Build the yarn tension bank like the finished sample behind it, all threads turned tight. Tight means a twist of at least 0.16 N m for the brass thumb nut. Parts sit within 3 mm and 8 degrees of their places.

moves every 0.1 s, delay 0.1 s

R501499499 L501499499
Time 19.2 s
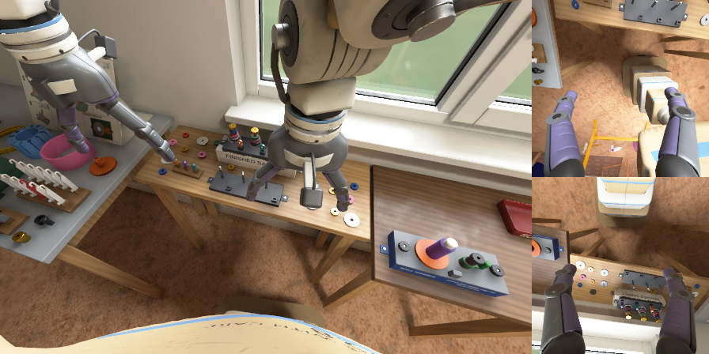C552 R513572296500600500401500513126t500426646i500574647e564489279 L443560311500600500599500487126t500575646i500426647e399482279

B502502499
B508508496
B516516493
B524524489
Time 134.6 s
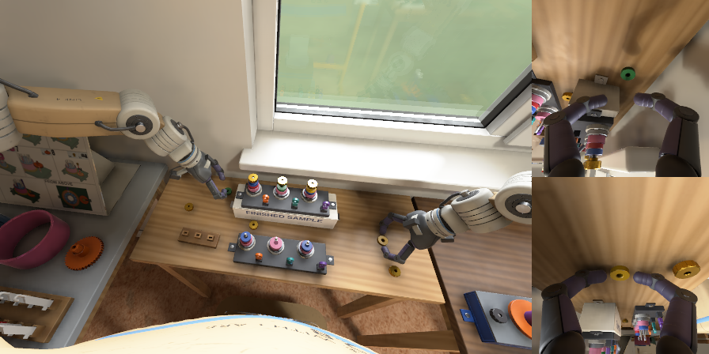C552 R581644305460591509478500403035t500474630i500525631e631546261 L470631344540591509477501597035t500526631i500475631e403540308

L501511503500498501500
L501507501
hold
L500500499
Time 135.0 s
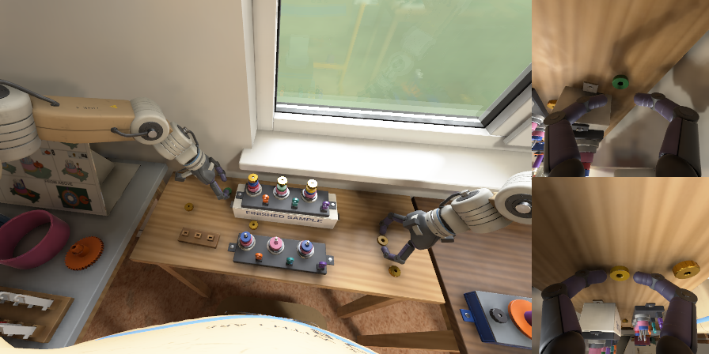C552 R581644305460591509478500403035t500474630i500525631e631546261 L470637347539592510475501597035t500526631i500475631e406544309

hold
hold
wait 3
L500503499
L501507499501500499500
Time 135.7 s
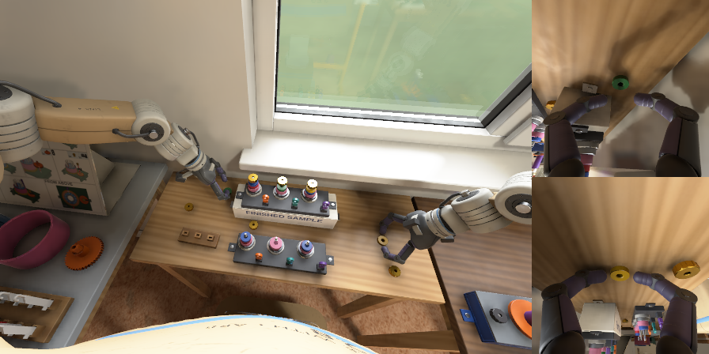C552 R581644305460591509478500403035t500474630i500525631e631546261 L470637347539592510475500597035t500526631i500475631e406544309

L501511499
L500513499
L500511499
L499505499
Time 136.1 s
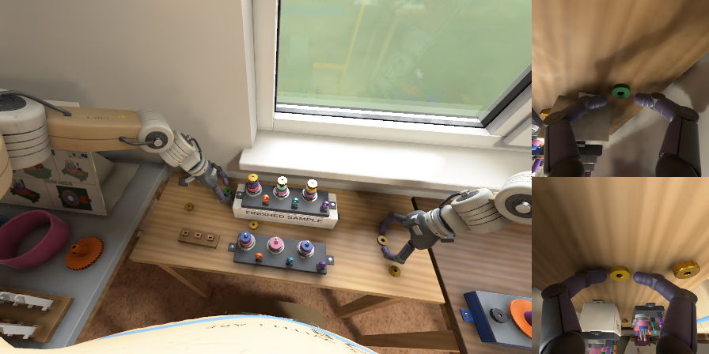C552 R581644305460591509478500403035t500474630i500525631e631546261 L471643347539591510475500597035t500526631i500475631e407547309

L499502499
hold
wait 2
L500499499t500493500i500505500
hold
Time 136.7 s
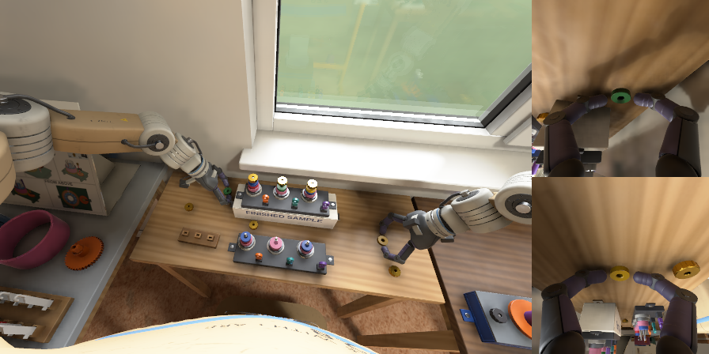C552 R581644305460591509478500403035t500474630i500525631e631546261 L471644347539591510475500597034t500526631i500475631e407549309

Li500505500
Li500505500
Lt500503499i500501499
Lt500497497i500510495
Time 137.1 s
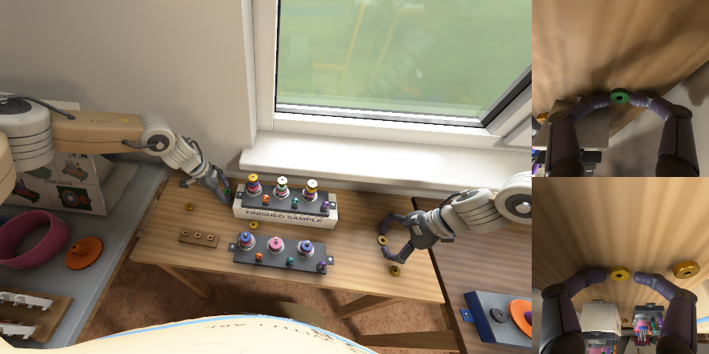C552 R581644305460591509478500403035t500474630i500525631e631546261 L471644347540591510475500597023t500520631i500480631e407549309

Lt500490493i500519489
Lt500484490i500524484
Lt500485491i500523486
L499498499t500482490i500525485
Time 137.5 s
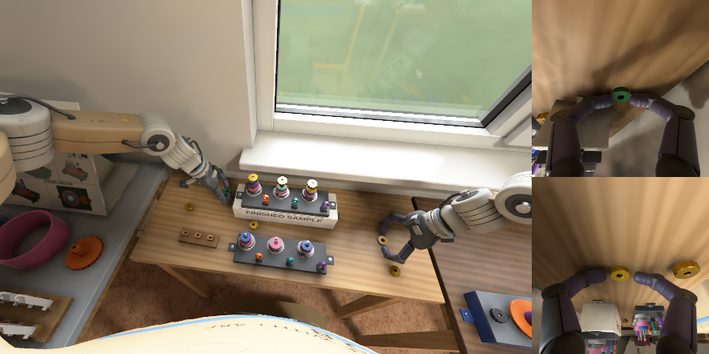C552 R581644305460591509478500403035t500474630i500525631e631546261 L471644347539591510475500597020t500520629i500483629e407549309

L499492499i500526484
L499483499t500481489i500527483
L500470498500502500500t500480488i500528482
L501459495500503500500t500480487i500527482
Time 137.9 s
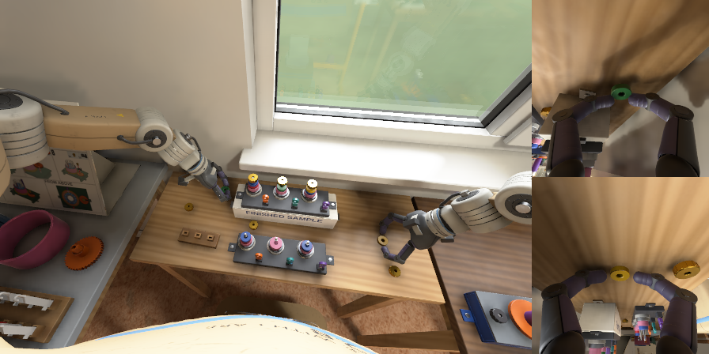C552 R581644305460591509478500403035t500474630i500525631e631546261 L471639347539591510475500597018t500519630i500485629e406547309

L506457485500504500500
L512462474500505500500
L519474464500506500500e501483501
L523486457499506500500
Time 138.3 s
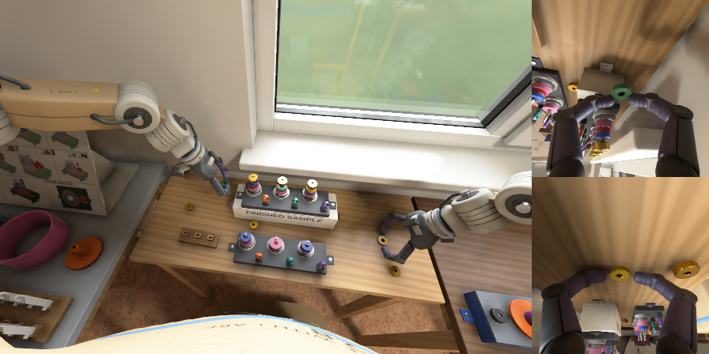C552 R581644305460591509478500403035t500474630i500525631e631546261 L474623340540591509481499598017t500519631i500485630e402537308

L526494454499506500500
L527498454500506500500
L529499456500506500500
L532499458499506500500
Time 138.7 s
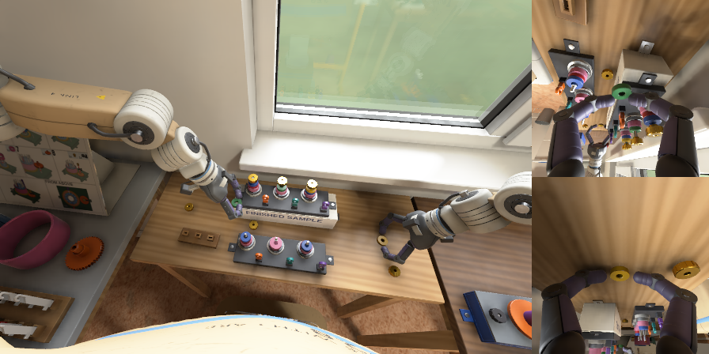C552 R581644305460591509478500403035t500474630i500525631e631546261 L485622321540591505490499599017t500519631i500485630e406536310

L535499463499505500500
L537499468500505499500
L535500473500505499500t500479485e539502505
L528502479500504500500
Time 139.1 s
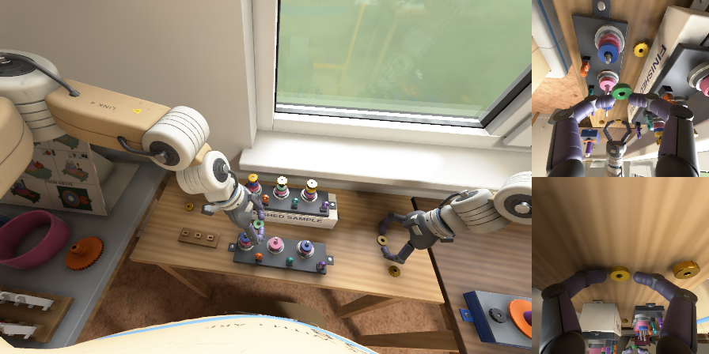C552 R580644306460591509478500403035t500474630i500525631e631546261 L501622306541591501497500600017t500519631i500485630e420538313

L517504487500502500500
L509505492
L503503497500501499500
L500500499
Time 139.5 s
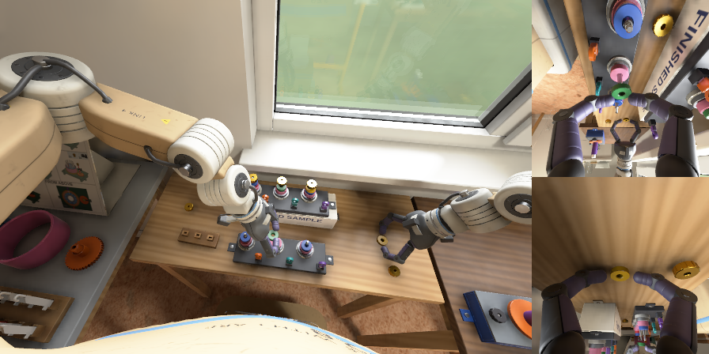C552 R580644306460591509478500403035t500474630i500525631e631546261 L508624301541591500500500600017t500518631i500485630e430539314

hold
hold
hold
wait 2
L500501498504500501500
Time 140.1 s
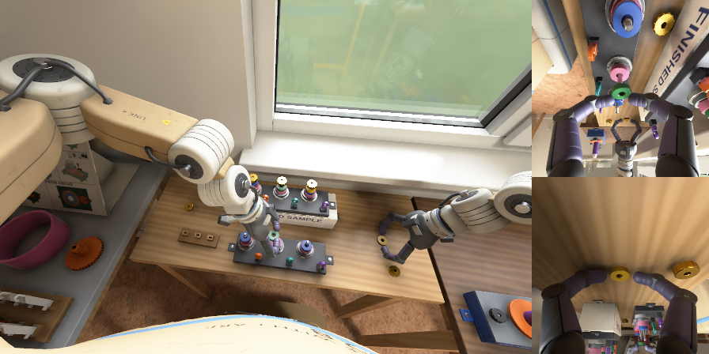C552 R580644306460591509478500403035t500474630i500525631e631546261 L508624301541591500501500600017t500518631i500485630e430539314

L500504497507500502500
L500506497506500501500
L499508498504499500500
L499511499t500489495i500519489
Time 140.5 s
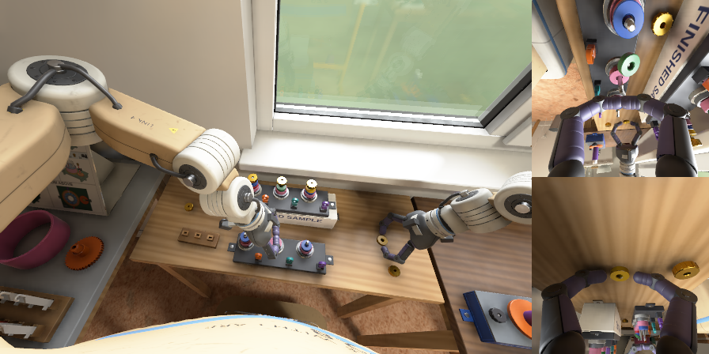C552 R580644306460591509478500403035t500474630i500525631e631546261 L508627300540591507500492600000t500508624i500495624e434541314

L499513500501500500500
L499499499500500500500t500503507i500499507
Lt500502507i500499507
Lt500500505i500500505
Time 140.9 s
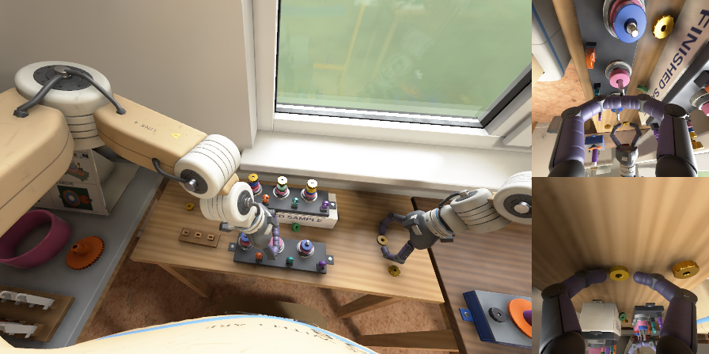C552 R581644306460591509478500403035t500474630i500525631e631546262 L508627301540591508500491600000t500508626i500496626e434542314

Lt500499504
hold
Li500500503
hold
Rt500506500i500495500 Lt500517504i500484503
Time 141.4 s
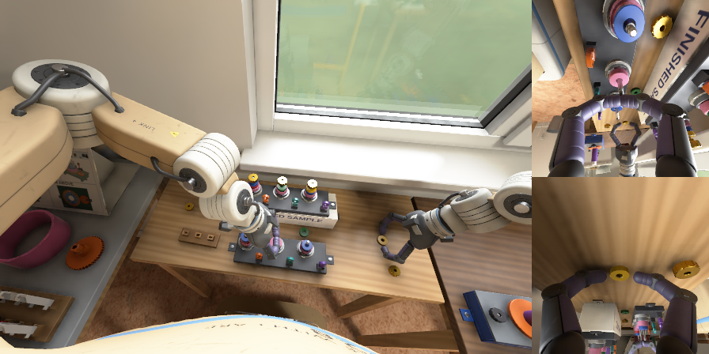C552 R581644306460591509478500403035t500474630i500525631e631546261 L508627301540591508500491600000t500507627i500495628e434541314

R499499499 L501502499t500526504i500479503
R499500500i500495500 L501498500t500528504
Rt500502500i500495500 L499490500500499500500t500516502i500490500
Rt500501500i500495500 L490485503500496502500t500499500
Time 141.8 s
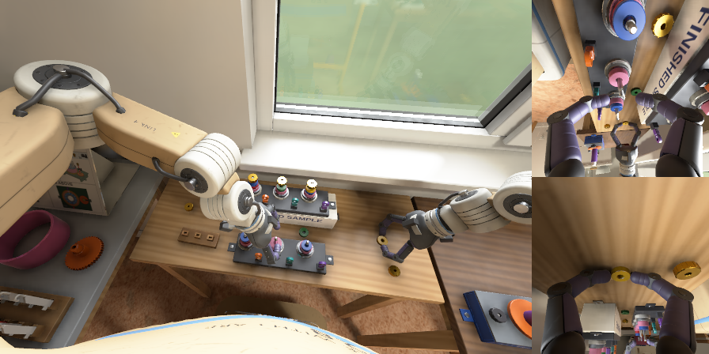C552 R580644306460591509478500403025t500479630i500521630e631546261 L508627301540591508500491600038t500532631i500476631e434541314

Rt500499500i500500501 L474487511499490505500t500493499
Rt500504497i500491495 L460493518497486506500
R499499499t500511493i500481488 L455500520497485507500t500496499i500501500
Rt500517489i500473481 L454504521497485508500e476493498
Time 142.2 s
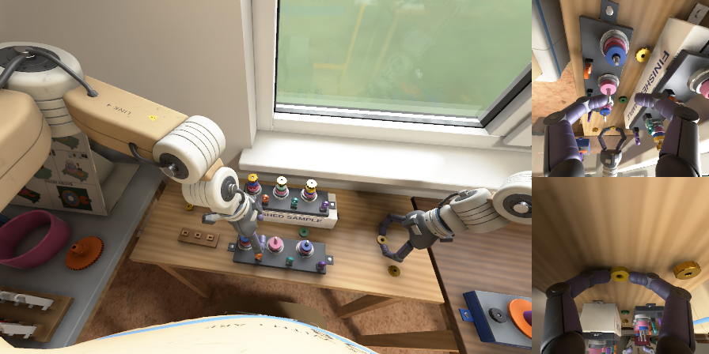C552 R580644306460591509478500403021t500480629i500517629e631546261 L494623308530595512482493598035t500526630i500475631e425536314

Rt500514492i500479487 L454506521496484508500e476495497
R499495499t500512494i500482491 L454506521496484507500e474496496
R499489499t500509497i500487495 L454506521496484507500e476499495
R494482498 L454506522496484507500e477498495
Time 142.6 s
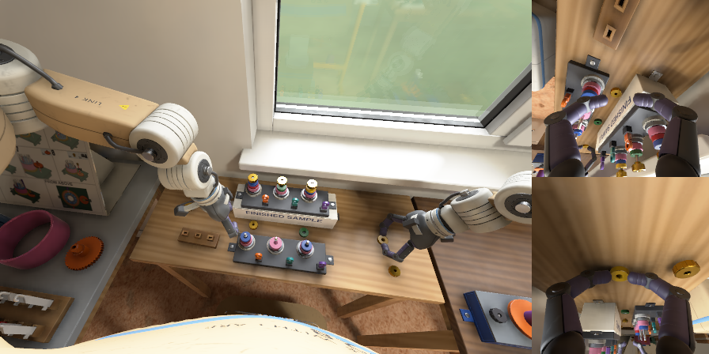C552 R580643306460591509478500403020t500480629i500517630e631545261 L474626317517598512460496592033t500525630i500476631e414534312

R482476496t500508496 L454507521495484506500e478499494
R469474495500501500500 L454507521495484506500
R459476495t500509494i500486492 L454508521494484506500
R454480493t500508495i500487493 L458511519494485505500
